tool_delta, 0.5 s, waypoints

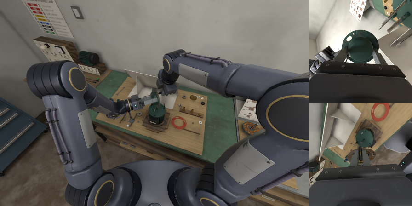R 45 432 414, -12 95 27, 33 30 -90, 12. L -7 483 411, 94 0 34, -27 62 74, 75. Base. Head 0 52. Camera 792, 0 79 62, 100 0 0

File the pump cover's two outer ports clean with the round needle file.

R497500500499499500499 L500499502500500500490 B500500500
